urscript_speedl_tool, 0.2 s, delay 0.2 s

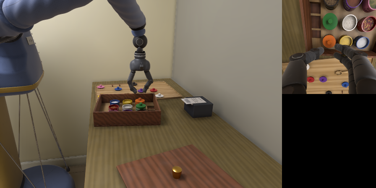R -4 361 1078, 0 100 -1, -100 0 -5, 31, tips 0 -27 176, 15 26 178, -15 26 179. Base. Camera 475, 0 34 94, 100 -1 0

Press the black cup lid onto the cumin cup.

speedl(in_tool([-0.239, 0.013, 0.008, 0.00, 0.00, 0.00]), a=5)
rq_move(204)
set_thumb([0.000, 0.000, 0.000])
set_index([0.000, 0.000, 0.000])
set_middle([0.000, 0.000, 0.000])
set_base([0.000, 0.000, 0.00])
